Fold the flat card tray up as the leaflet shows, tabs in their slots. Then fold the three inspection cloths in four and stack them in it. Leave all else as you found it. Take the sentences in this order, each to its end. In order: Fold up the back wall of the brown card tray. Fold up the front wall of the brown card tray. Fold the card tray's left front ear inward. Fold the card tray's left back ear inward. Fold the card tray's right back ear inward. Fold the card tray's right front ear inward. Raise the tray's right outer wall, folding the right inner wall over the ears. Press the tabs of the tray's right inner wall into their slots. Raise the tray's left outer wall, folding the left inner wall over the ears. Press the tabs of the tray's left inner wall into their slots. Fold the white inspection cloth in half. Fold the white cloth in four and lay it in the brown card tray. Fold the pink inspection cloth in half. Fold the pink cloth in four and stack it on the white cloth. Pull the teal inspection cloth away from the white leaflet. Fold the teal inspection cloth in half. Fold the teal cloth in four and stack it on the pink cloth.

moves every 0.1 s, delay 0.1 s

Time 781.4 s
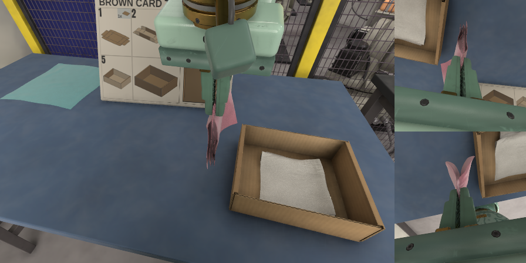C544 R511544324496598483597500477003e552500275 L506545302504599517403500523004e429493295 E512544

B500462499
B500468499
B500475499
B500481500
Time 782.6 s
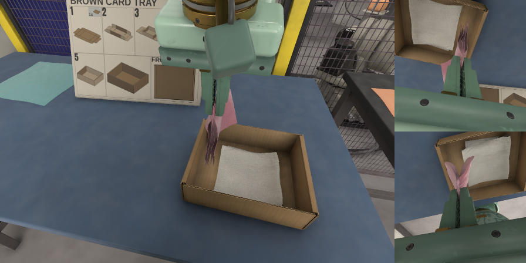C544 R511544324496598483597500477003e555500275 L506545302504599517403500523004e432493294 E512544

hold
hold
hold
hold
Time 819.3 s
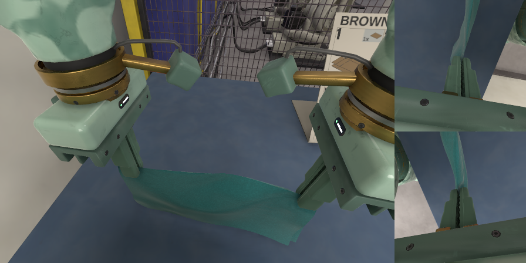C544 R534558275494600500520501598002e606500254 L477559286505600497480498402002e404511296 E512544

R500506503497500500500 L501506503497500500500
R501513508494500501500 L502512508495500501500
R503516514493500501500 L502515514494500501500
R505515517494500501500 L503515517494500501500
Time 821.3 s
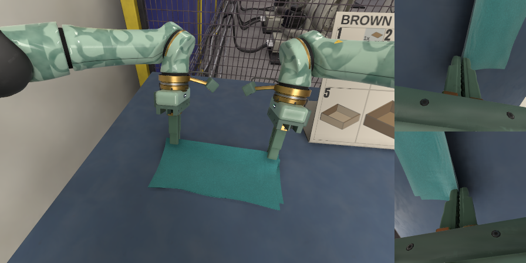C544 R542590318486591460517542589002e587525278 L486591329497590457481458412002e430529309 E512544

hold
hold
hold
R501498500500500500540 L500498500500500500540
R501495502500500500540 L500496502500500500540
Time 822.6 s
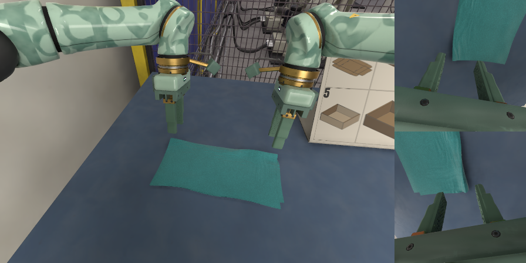C544 R543581322489595471519531593044e587519277 L487582333499595468480469407044e429524308 E512544

hold
hold
hold
L500499499
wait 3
R500492501504500499515 L500492501504500499516
R500485503507501499500 L500485502508500498500
R500486500506506498500 L500485497508505497500
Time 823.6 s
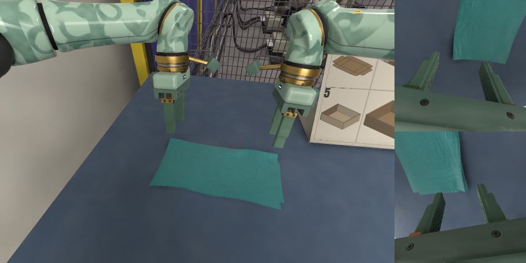C544 R543579322489596474519527594059e588518276 L487580333500596472479473406060e428523308 E512544

R500491498503511497500 L499491491506511497500
R500493498501514497500 L498493489505514497500
R499493496501514497500 L498492488505514497500
R499493496501514497500 L498492488505514497500
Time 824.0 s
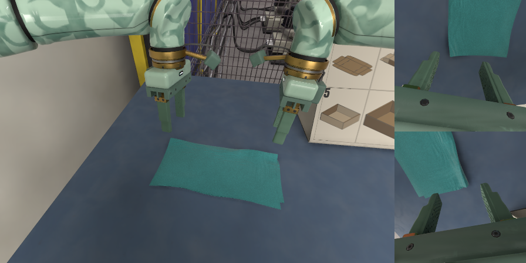C544 R543575322490598480536522591059e590515274 L486576330501598482463483409060e423520306 E512544

R500493496501514497500 L498492488505514497500
R500493497501514497500 L498492488505514497500
R499493497500514497500 L498492488505514497500
R498496497500514497500 L499495488504515498500
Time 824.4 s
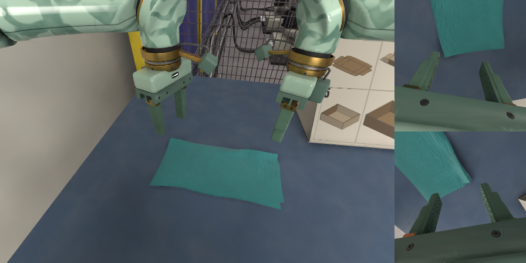C544 R543573320491598484556518581059e592513272 L486573325502599489444493418060e418518304 E512544

R497499498499515497500 L500499489504515499500
R496499499499516498500 L501500489504516500500
R496499499499516498500 L501499488504516500500
R496499499499516497500 L501499488505516499500
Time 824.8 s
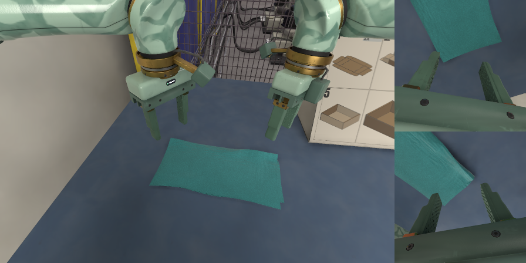C544 R542572320492598484574517565059e592512272 L486572320502600495425499433060e415516303 E512544

R496499499499516497500 L501499489505516499500
R496499499499515497500 L501499489504516500500
R497500498498515498500 L501499488504516500500
R497500498498516498500 L501500488504516500500
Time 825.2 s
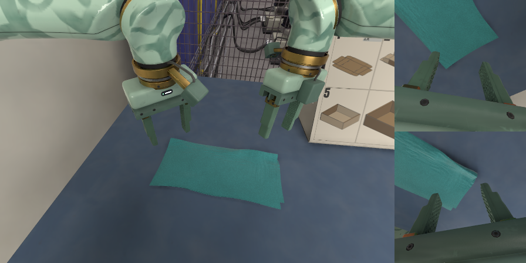C544 R540572320493598484588514545059e590511272 L486572316503600502411504454060e414515302 E512544

R496499499499516497500 L501500488505516500500
R496499499499516497500e496496500 L502499488505516499500
R495499499499515497500 L502499488504515499500
R491501500499514497500 L506500489503514501500
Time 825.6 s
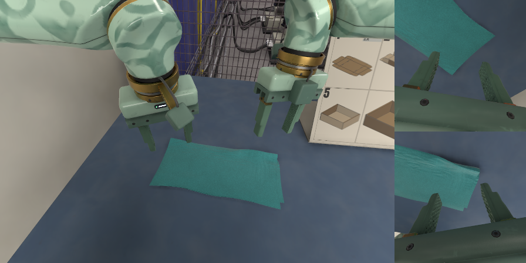C544 R539572319493598484597511522059e589511273 L487572311505599509403507477060e412514301 E512544

R488502502499513497500 L511502490503513502500
R486502503499512497500 L513503490503512502500
R485502502500512497500 L513502489503512502500
R485502502500512497500 L513502489503512503500
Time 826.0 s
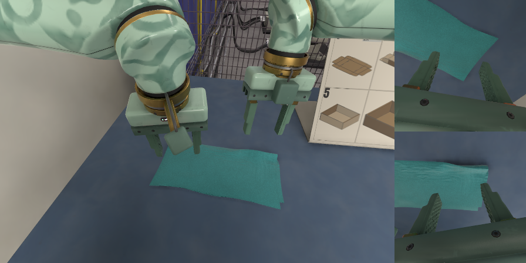C544 R533573320495598483600506502059e584511275 L491573306505599512400505497060e416513302 E512544

R486502503499512497500 L513502489503512503500
R486502503499512497500 L513502490503512502500
R484503502500511498500 L514503490503511502500
R480504502500507499500 L518505492502507501500
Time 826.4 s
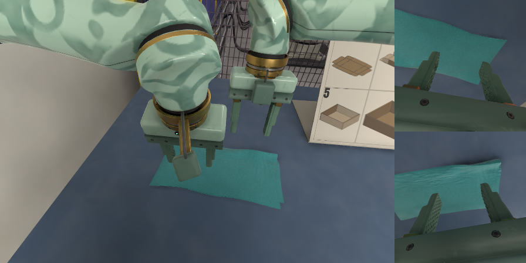C544 R527574322496598483599501484059e578512277 L497574302503599516401501516060e424511303 E512544

R477505503 L523507495
R475506503 L525508497
R476506503 L523507497
R485503501 L514504497
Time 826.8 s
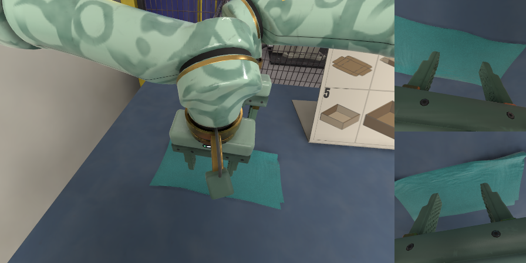C544 R517577323496598482598500480059e570514280 L507578300503598517402500520060e435511305 E512544

hold
hold
L500499500
R500501500 L500501500
R499510499 L500510500
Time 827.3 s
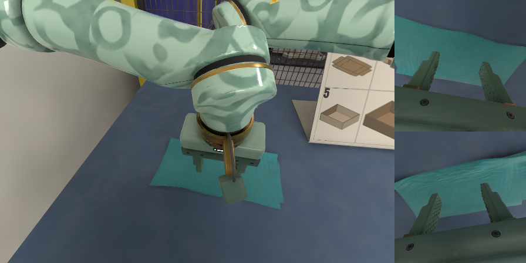C544 R514578323496598483598500480059e566516281 L510578300504598517402500520060e438512305 E512544

R499520497 L500520500
R499525496 L500525500
R499524497 L500524500
R499517498 L500517499
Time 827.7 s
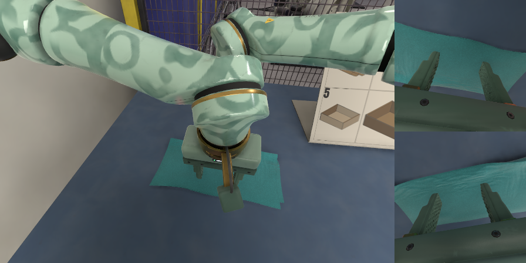C544 R514585323496598483598500480059e567520282 L510586300503598517402500520060e439516307 E512544

R500511499 L500510499
R500508499 L500507499
R500507499 L500507499
R500505499 L500505500
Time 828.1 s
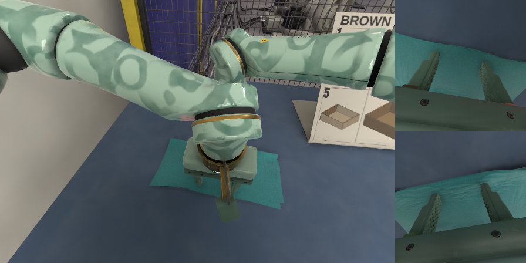C544 R514592322496598483598500480059e567523283 L510592300504598517402500520060e440520308 E512544

R500503500 L500503500
R500502500 L500502499
R500502499 L499502499
hold
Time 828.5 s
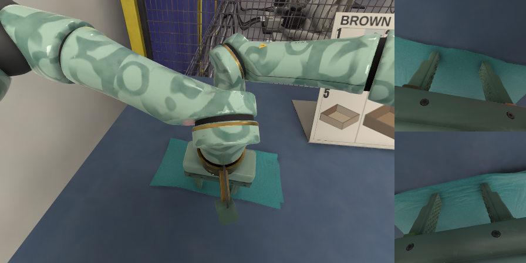C544 R514593323496598483598500480059e567524283 L510594300504598517402500520060e441521308 E512544

hold
R500502499500500500497 L500502499499500500497
hold
hold
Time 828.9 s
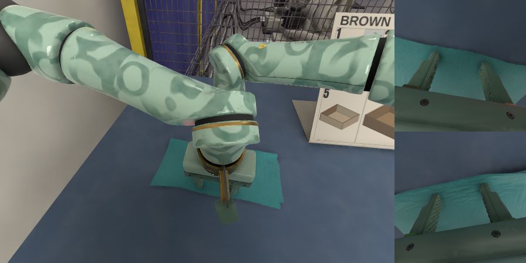C544 R514593323496599483598500480056e567524284 L510594300504598517402500520057e441521309 E512544

R500502500500500500497 L499502500500500500497
hold
R500502500500500500497 L500502500500500500497
hold
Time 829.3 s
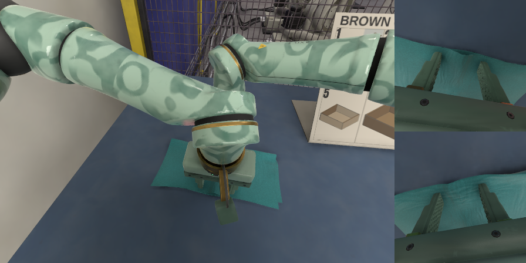C544 R514593323497599483598500480051e567524284 L510594300504598517402500520051e441521309 E512544

R500502499500500500497 L500502500500500500497
hold
R500502500499500500497 L499502500500500500497
hold
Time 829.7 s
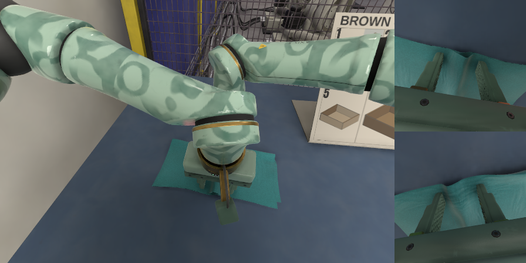C544 R514593323497599484598500480045e568524283 L510594300504598517402500520046e441521309 E512544

R500502499500500500497 L500502500500500500497
hold
R500502499500500500497 L500502500500500500497
hold
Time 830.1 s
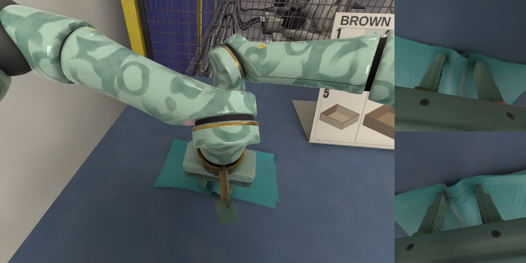C544 R514593323497599484598500480039e568524284 L510594300504598517402500520040e441521309 E512544

R500502500499500500497 L499502500500500500497
hold
R500502500500500500497 L500502500500500500497
hold
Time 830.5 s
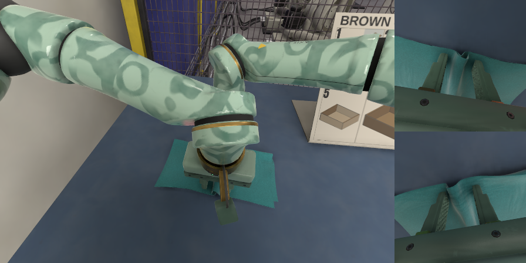C544 R514593323496598483598500479034e567524284 L510594300504598517402500520035e441521309 E512544

R501502499500500500497 L500502499500500500497
hold
R500502499500500500497 L500502500500500500497
hold
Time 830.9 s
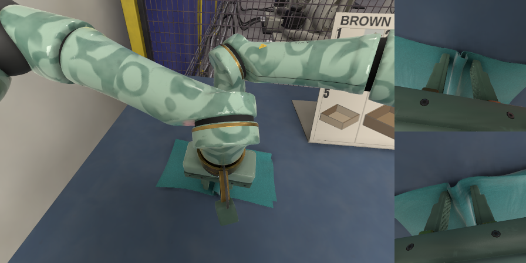C544 R514593323496599483598500479028e568524283 L510594300504598517402500520029e441521309 E512544

R500502500500500500497 L499502500500500500497
hold
R500502500499500500497 L500502500499500500497
hold
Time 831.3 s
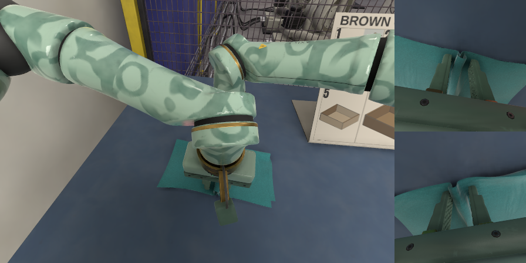C544 R514593323496599484598500479023e568524284 L510594300504598517402500520024e440521309 E512544

R500502499500500500497 L500502500500500500497
hold
R500502500500499500497 L499502499500500500497
hold
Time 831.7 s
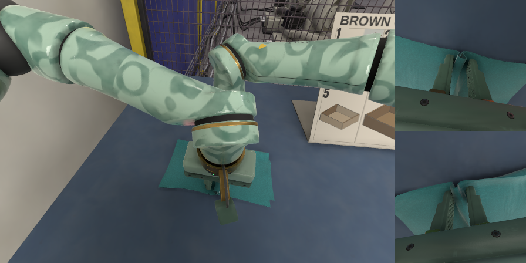C544 R514593323496599484598500480017e568524284 L510594300504598517402500520019e440521309 E512544

R500502499500500500497 L500502500500500500497
hold
R501502500499500500497 L500502500500500501497
hold
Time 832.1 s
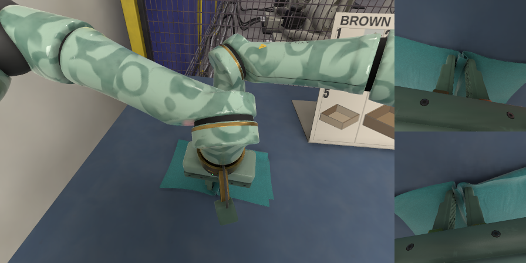C544 R514593323496599484598500480013e568524283 L510594300504598517402500520014e440521309 E512544

R500502500500500500497 L499502500500500500497
hold
L500502500500500500497
hold
hold
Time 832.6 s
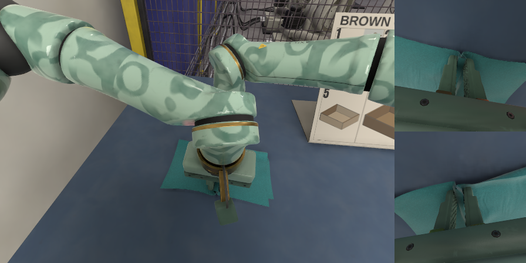C544 R514593323496599483598500480013e568524284 L510594300504598517402500520012e441521309 E512544

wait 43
R500501499500500500494 L499501500500500500494
R500500500500500500494 L499500500500500500494
R500500500 L500500500500500500495
R500500500500500500495 L500500499500500500495
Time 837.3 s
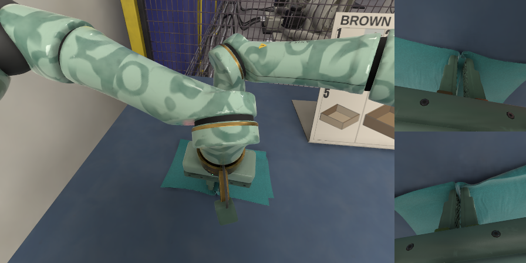C544 R514593322496599483598500480004e568524283 L510594300504598517402500520010e441520308 E512544

L500500499500500500495
hold
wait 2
L501498499500500500514
L502497499
